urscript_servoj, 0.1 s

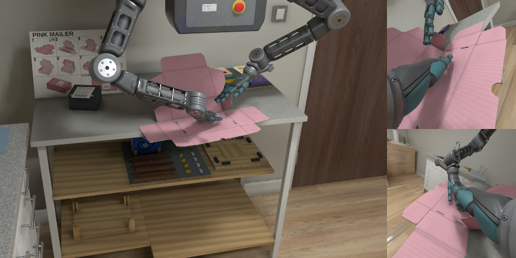R joints 9 70 -80 126 83 -38 -70, 54 -158 959, -30 9 -95, -25 95 17, 30, tips 55 104 74, 27 143 97, 5 154 102, -18 146 97. L joints -27 33 -82 104 -70 -54 82, -14 2 878, 9 -6 -99, -83 54 -10, 30, tips 56 -104 74, 27 -143 97, 4 -155 100, -17 -144 98. Torso joints 754. Base. Camera -1503 495 1732, 85 -25 -47, -26 -96 4
servoj([0.1598, 1.2209, -1.3996, 2.1994, 1.4514, -0.6694, -1.2153]) # right
rq_move(177) # right
set_thumb([0.055, 0.104, 0.074]) # right
set_index([0.027, 0.143, 0.097]) # right
set_middle([0.005, 0.154, 0.102]) # right
set_ring([-0.018, 0.146, 0.097]) # right
servoj([-0.4770, 0.5811, -1.4306, 1.8189, -1.2270, -0.9447, 1.4232]) # left
rq_move(176) # left
set_thumb([0.056, -0.104, 0.074]) # left
set_index([0.027, -0.143, 0.097]) # left
set_middle([0.004, -0.155, 0.100]) # left
set_ring([-0.017, -0.144, 0.098]) # left
set_torso([0.754])
set_base([0.000, 0.000, 0.0000])

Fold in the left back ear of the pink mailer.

servoj([0.1596, 1.2192, -1.3999, 2.1996, 1.4500, -0.6693, -1.2139]) # right
rq_move(175) # right
set_thumb([0.056, 0.104, 0.074]) # right
set_index([0.027, 0.143, 0.096]) # right
set_ring([-0.018, 0.148, 0.095]) # right
servoj([-0.5048, 0.6255, -1.4232, 1.9110, -1.1592, -0.9748, 1.3418]) # left
rq_move(194) # left
set_index([0.027, -0.142, 0.099]) # left
set_middle([0.004, -0.143, 0.112]) # left
set_ring([-0.017, -0.143, 0.099]) # left
set_base([0.000, 0.000, 0.0002])
